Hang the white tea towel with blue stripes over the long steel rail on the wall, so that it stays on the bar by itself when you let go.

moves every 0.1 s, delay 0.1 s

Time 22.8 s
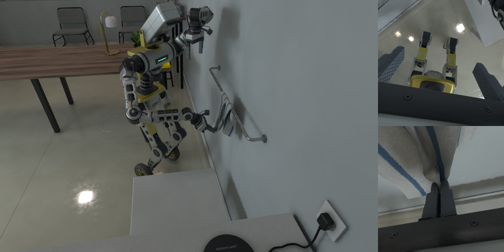C538 R537714517576564511514500401002e424674503 L507618571500600500440500420110e526577639

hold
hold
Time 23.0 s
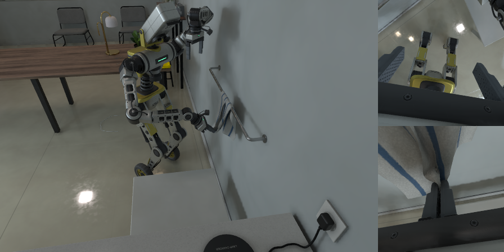C538 R537714517576564511514500401002e424674503 L507618571500600500440500420110e526577639

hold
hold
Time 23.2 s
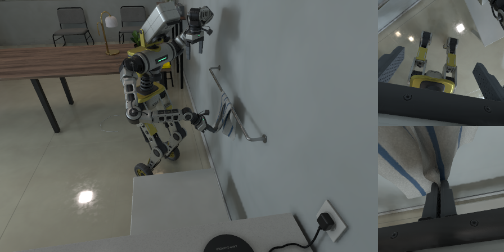C538 R538714517576564511514500401002e424674503 L507618571500600500440500420110e526577639

R495500499500500500540
R490500499500500500540
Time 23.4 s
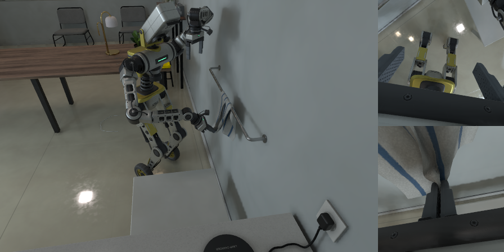C538 R538714517576564511514500401002e424674503 L507618571500600500440500420110e526577639

R484499498500500500540
R478498496500500500523
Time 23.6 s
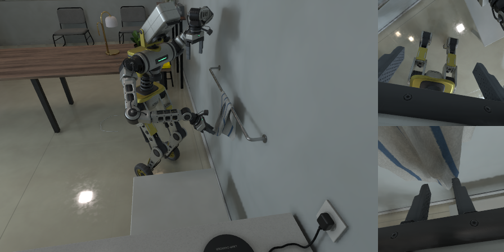C538 R535714517576564510514500401043e422674503 L507618571500600500440500420110e526577639

R467498495
R458497494
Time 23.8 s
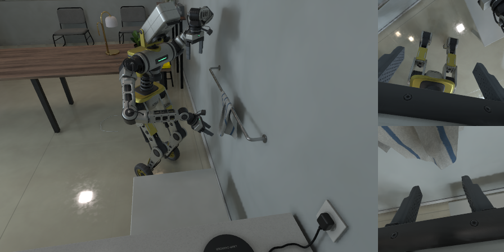C538 R531713516576564510514500401066e418673501 L507618571500600500440500420110e526577639

R454496494
R456496494
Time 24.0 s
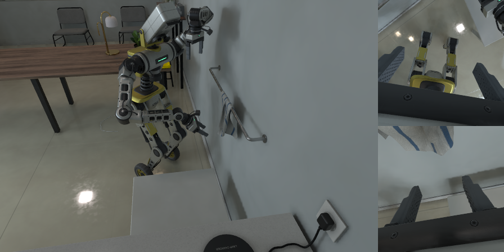C538 R522713515576564510514500401066e409671500 L507618571500600500440500420110e526577639

R464497495
R474498496
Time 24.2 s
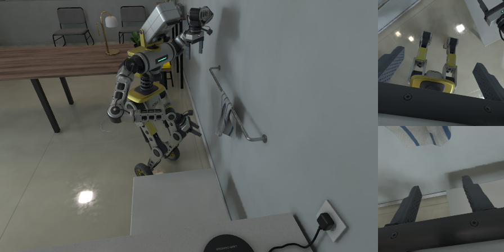C538 R512712513576564510513500401066e400668499 L507618571500600500440500420110e526577639

R487499498
R496500499
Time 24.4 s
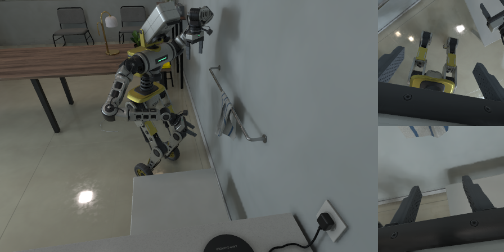C538 R506711513576564510514500401066e394665498 L507618571500600500440500420110e526577639

R500500500
hold
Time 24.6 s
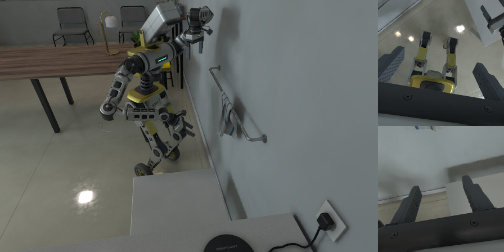C538 R505711513576564510514500401066e393664498 L507618571500600500440500420110e526577639

hold
hold
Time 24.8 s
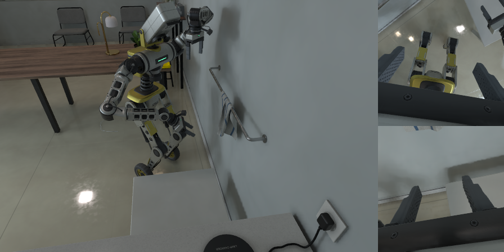C538 R505711512576564510514500401066e393664498 L507618571500600500440500420110e526577639

hold
hold
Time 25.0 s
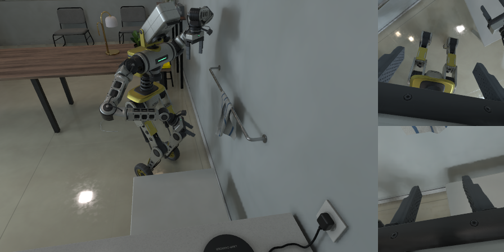C538 R505711513576564510514500401066e393664498 L507618571500600500440500420110e526577639

hold
hold
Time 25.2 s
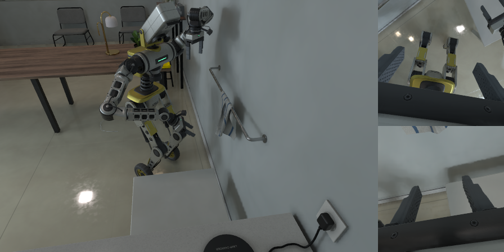C538 R505711513576564510514500401066e393664498 L507618571500600500440500420110e526577639

hold
hold
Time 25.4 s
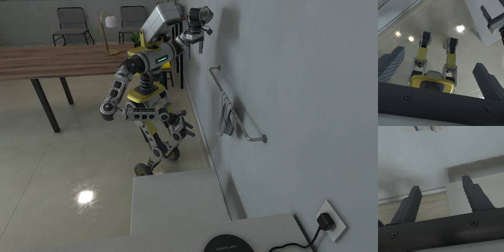C538 R505711513576564510514500401066e393664498 L507618571500600500440500420110e526577639

hold
hold
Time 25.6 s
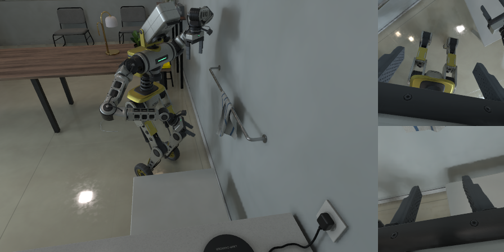C538 R505711513576564510514500401066e393664498 L507618571500600500440500420110e526577639

hold
hold
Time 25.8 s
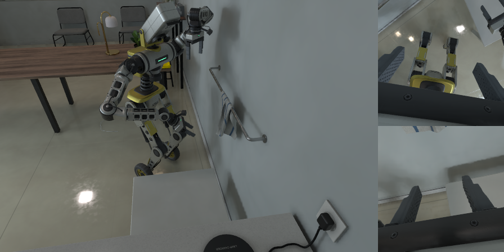C538 R505711513576564510514500401066e393664498 L507618571500600500440500420110e526577639

hold
hold
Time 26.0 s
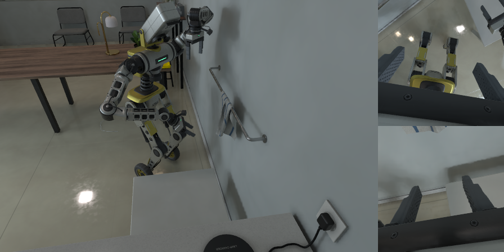C538 R505711513576564510514500401066e393664498 L507618571500600500440500420110e526577639

hold
hold
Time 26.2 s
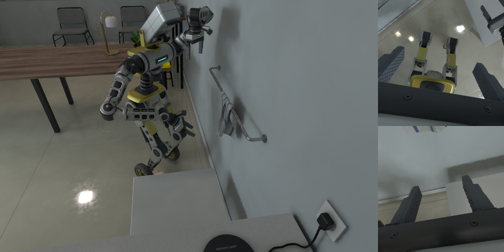C538 R505711513576564510514500401066e393664498 L507618571500600500440500420110e526577639

done
